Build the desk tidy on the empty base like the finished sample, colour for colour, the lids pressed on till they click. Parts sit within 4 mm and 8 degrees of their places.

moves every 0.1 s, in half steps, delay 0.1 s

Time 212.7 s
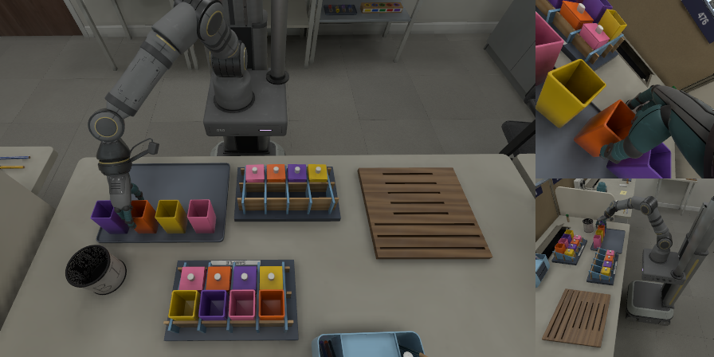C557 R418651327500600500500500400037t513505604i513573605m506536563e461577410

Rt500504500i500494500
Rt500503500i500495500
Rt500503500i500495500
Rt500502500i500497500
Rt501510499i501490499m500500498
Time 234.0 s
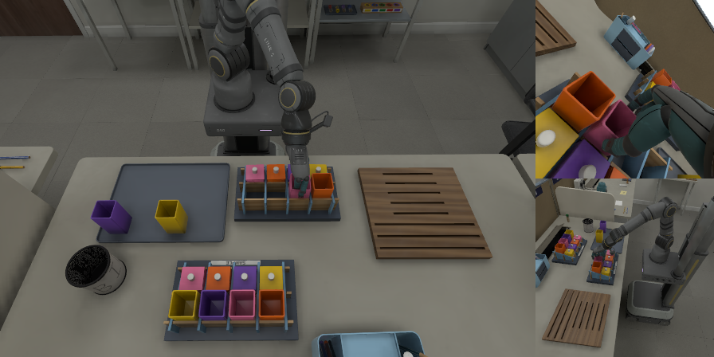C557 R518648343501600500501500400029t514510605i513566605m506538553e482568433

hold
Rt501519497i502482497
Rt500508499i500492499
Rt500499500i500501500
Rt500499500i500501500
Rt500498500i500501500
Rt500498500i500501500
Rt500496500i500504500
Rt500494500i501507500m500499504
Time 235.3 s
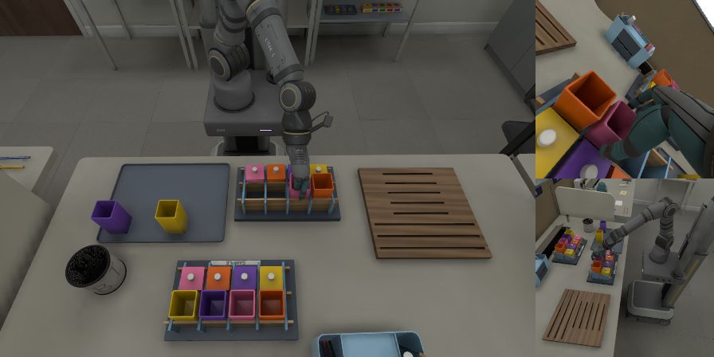C557 R518648344501600500501500400040t513503604i513576605m506536558e482568433

R496454498m500500502
R475436496
R447436491m500500501
R410450486
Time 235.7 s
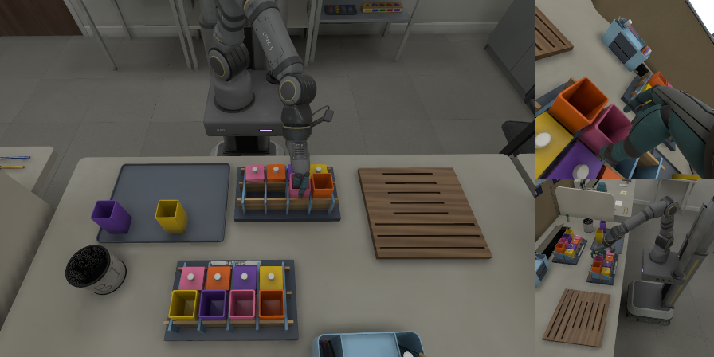C557 R517642343501600500501500400041t513503604i512576605m506536562e480567434

R386470483
R371486480
R365496480
R364500479
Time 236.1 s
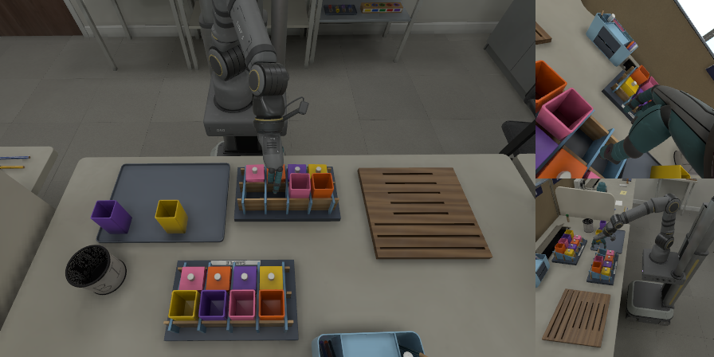C557 R500636341501600500501500400041t513503604i512576605m506537562e473565438

R364502479
R364500479
R365500480
R365500480501498502500
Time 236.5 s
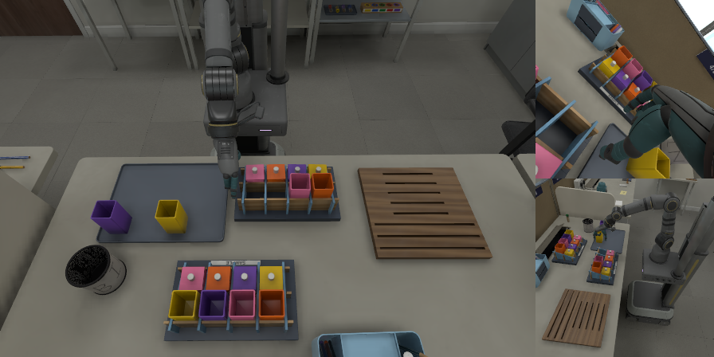C557 R473636337501600500501500400041t513503604i512576605m506537562e469565437

R365502480
R364502479
R364502479
R364500479
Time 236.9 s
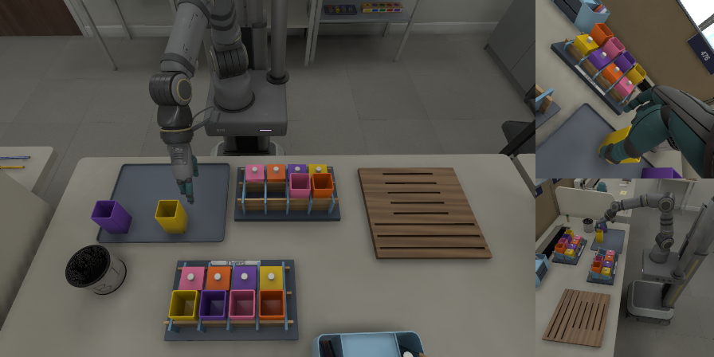C557 R449636334501600501501501400041t513503604i512576605m506537562e468567430

R365500480
R365502480
R365502480
R365504480
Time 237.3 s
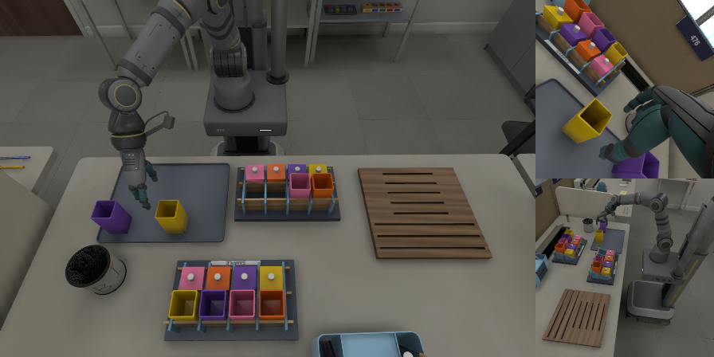C557 R426636330500600501502501400041t513503604i512576605m506537562e462572419

R368504480e445550434
R390510485e450548446
R419514489
R451516493
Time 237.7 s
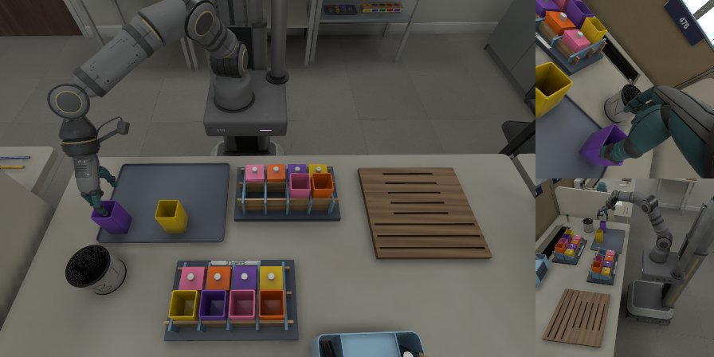C557 R406637328500600501502501400041t513503604i512576605m506537562e455579410

R473516497
R490512498
hold
hold
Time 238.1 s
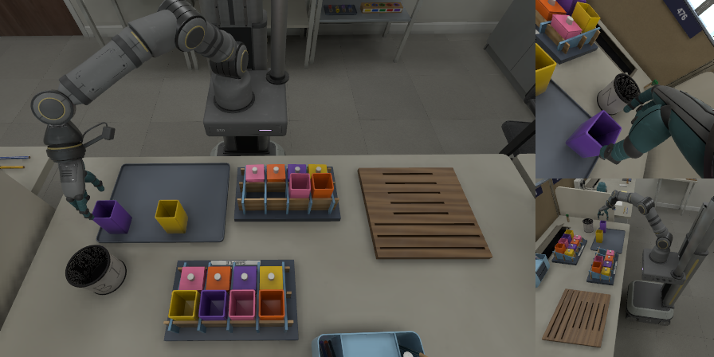C557 R399639327500600500502500400041t513503604i512576605m506537562e451582407

hold
R500500500
hold
hold
R501500502
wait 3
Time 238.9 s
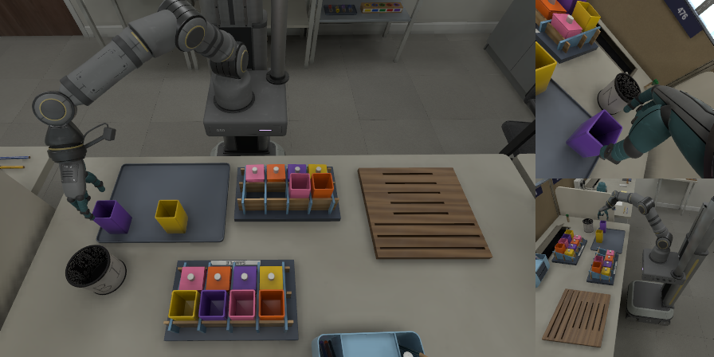C557 R400640327500600500502500400041t513503604i512576605m506537562e451582407

R500516497
R500532497
R500546497
R500550500500502500500
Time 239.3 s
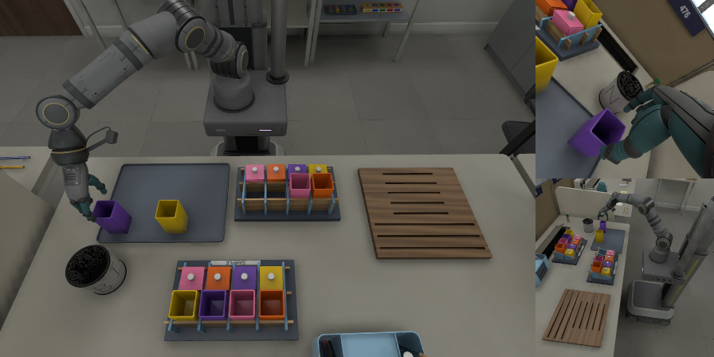C557 R400644327500600500502500400041t513503604i512576605m506537562e450583407

R500544500
R500536500
hold
R500510500
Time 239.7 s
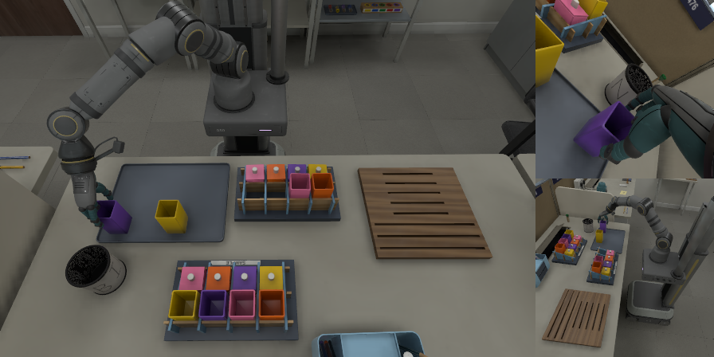C557 R400651327500600500501500400041t513503604i512576605m506537562e450584406

hold
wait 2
Rt500503500i500497500
Rt500505500i500495500
Ri500495500
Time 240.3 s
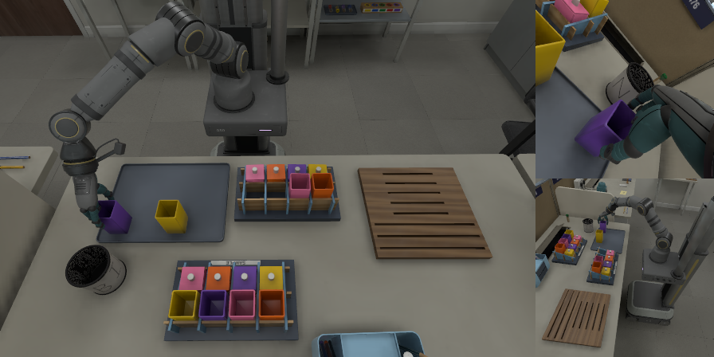C557 R400651327500600500501500400039t513504604i512574605m506537562e450584406

Rt500504500i500495500
Rt500504500i500495500
Ri500495500
Rt500499500i500499500
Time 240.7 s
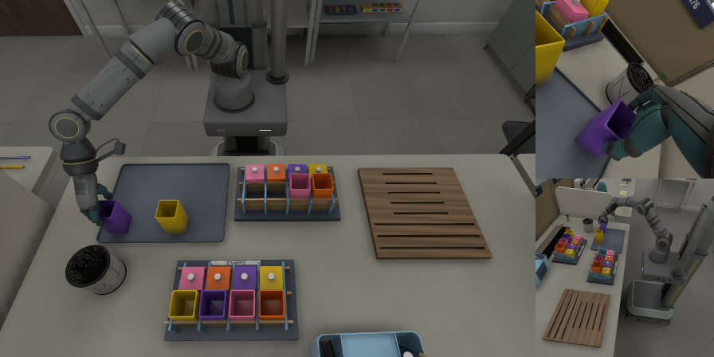C557 R400651327500600500501500400031t513508604i512568605m506537562e450584406

Rt500507500i501493500m500500499
Rt501516498i502485498m500500497
Rt501522497i502480496
R499494498m500500497
R499472498t501522496i502478495m500500497
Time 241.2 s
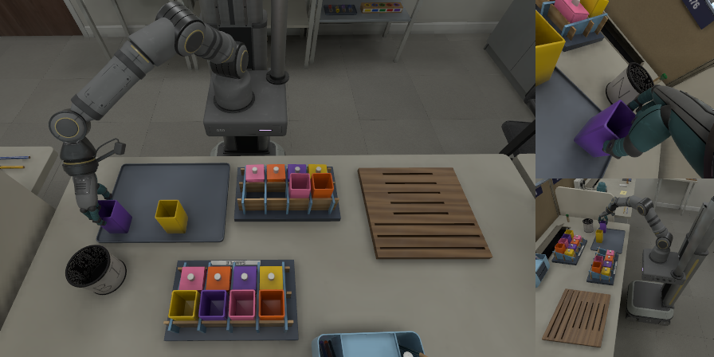C557 R400651327500600500501500400029t513510604i513566605m506537559e450584406

R499442498
R500406500i502479496m500500497
R504386502
R518390505499500498500
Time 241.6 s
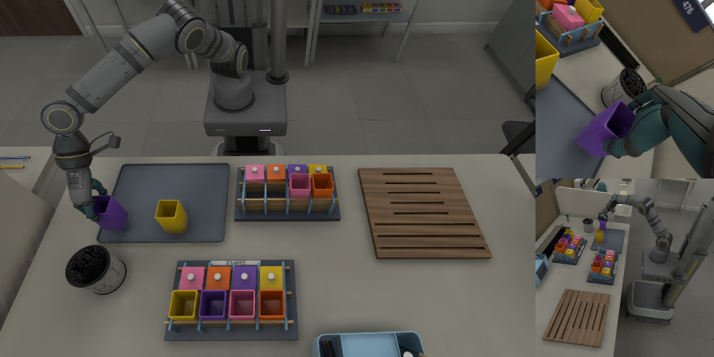C557 R399640326500600500501500400029t513510604i513566605m506537556e451582408

R541408507500500497500m500500498
R573436513
R604462518500500497500
R623482522500500494500t502521496i502478495m500501499
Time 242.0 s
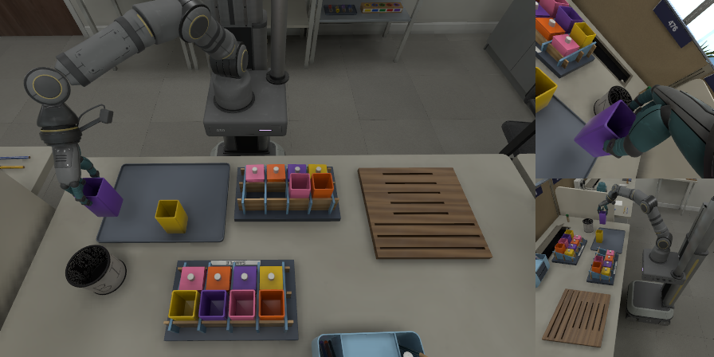C557 R408626328501600500501500400028t513511604i513567605m506537554e457575414

R630494524500500494500
R630500524500500494500
R630502524500500494500
R632502525
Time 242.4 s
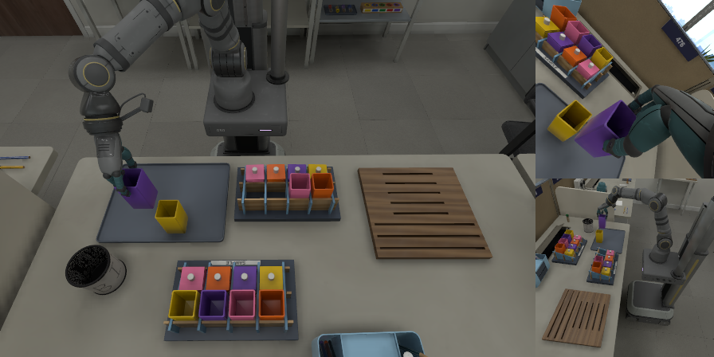C557 R431624332504600500500500400029t513510604i512567605m506538553e465568427

R632502525502500496500
R633502524500500494500
R630502524500500494500
R630502524500500494500
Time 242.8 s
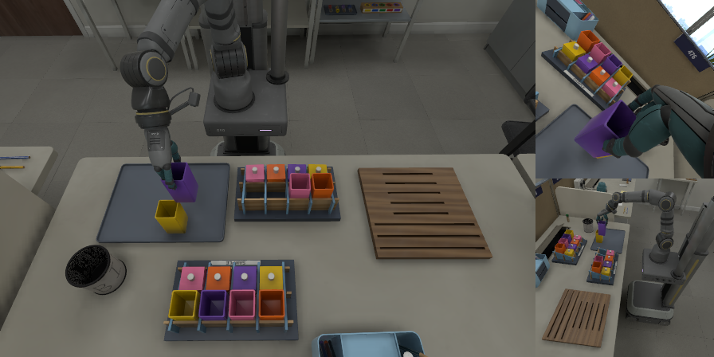C557 R454625336507600500500500400029t513510604i512567605m506538553e467565438

R630502524
R630502524500500494500
R632502523500500494500
R629504522500500494500
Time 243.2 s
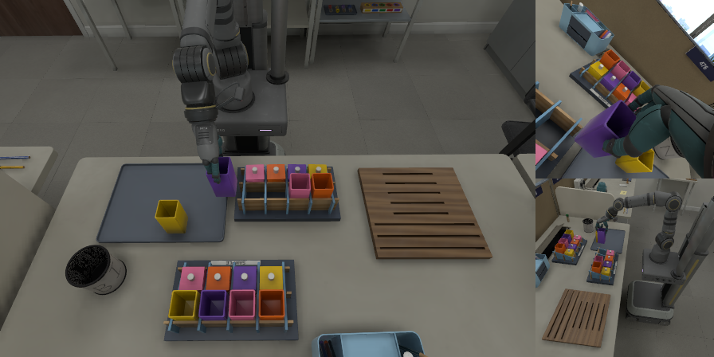C557 R477626340509600500500500400029t513510604i512566605m506538553e467565444

R626506522500500494500
R601510518t500522496
R573514513502500496500
R541518507
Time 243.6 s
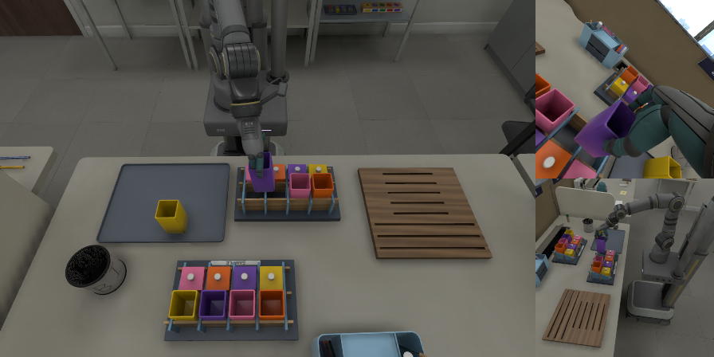C557 R498627344512599500500500400029t513510604i512567605m506538553e469565444

R521518503500500497500
hold
hold
hold
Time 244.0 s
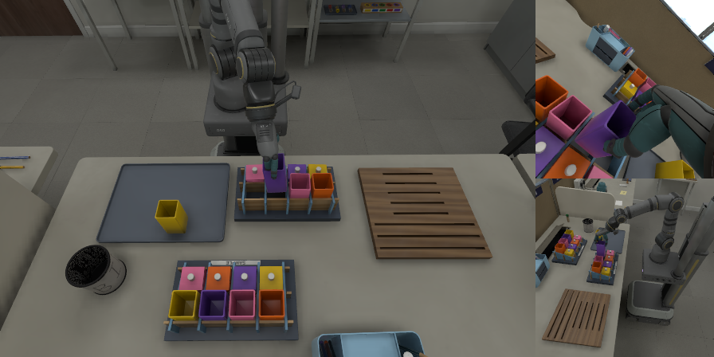C557 R502630345513599500500500400029t512510604i512567605m506538553e469565443

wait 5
R497500497
R497506497500500497500
R497510497499498496500
R499514498
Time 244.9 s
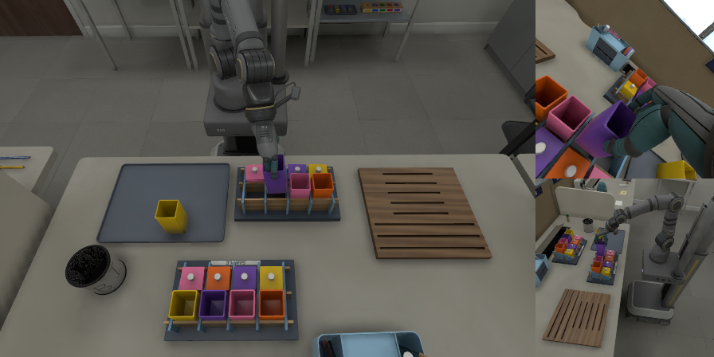C557 R502630344514599500500500400029t512510604i512567605m506538553e469565443

R499512498
R500514500
R499512498
R496508495
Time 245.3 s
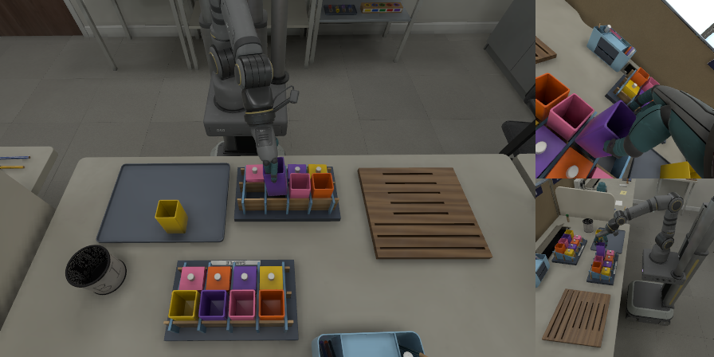C557 R502633344515599500501499400029t512510604i512567605m506538553e469565442

R492504491
R491502489
R495506491500500503500
R502510496500500506500
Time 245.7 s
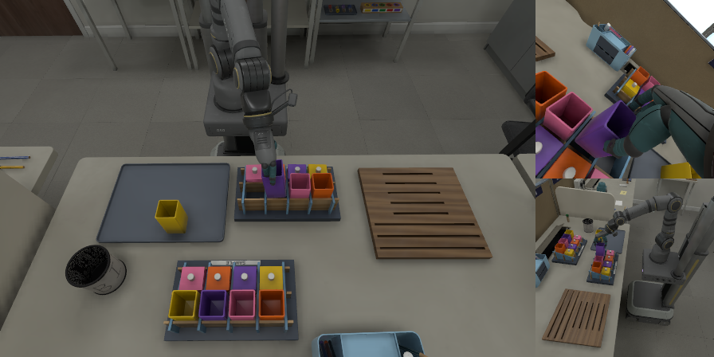C557 R501634343515599500501499400029t512510604i512567605m506538553e470565441

R506512498501500507500
R507512499501500507500
R507512499499500508500
R508512501499500508500
